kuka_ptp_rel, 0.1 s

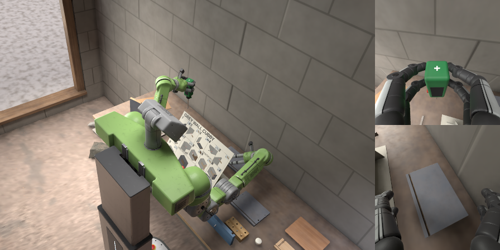R joints -3 31 33 37 67 -98 58, 707 -7 880, 26 62 -74, 92 -40 -1, 126, tips 19 -90 137, 18 90 136, -18 90 136, -18 -90 136. L joints 30 -2 83 70 52 -107 114, 605 412 1212, 89 15 -43, 17 -99 0, 35, tips 19 24 146, 18 -27 145, -18 -26 145, -18 25 146. Torso joints 642. Base. Camera -515 -714 2340, 53 52 -67, 75 -65 8

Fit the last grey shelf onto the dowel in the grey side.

R: PTP_REL {A1 -0.05, A2 -0.10, A3 0.13, A4 0.06, A5 -0.01, A6 -0.05, A7 0.12}
L: GRIP(20.0)
